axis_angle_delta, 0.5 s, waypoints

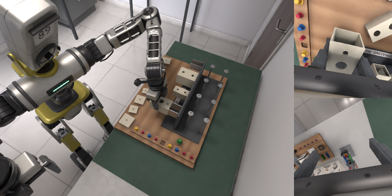R 420 -240 370, 0 0 -100, 0 100 0, 110. L 403 283 135, 16 4 -99, -24 97 0, 53. Base. Camera 671 -102 877, -37 41 -83, 74 67 0

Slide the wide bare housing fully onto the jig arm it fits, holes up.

right position: 0.0 0.0 0.0
left position: 4.7 1.2 0.0; rotation: 0.36 -0.87 0.34 0.3; gripper: 4.5
base: 0.0 0.0 0.0
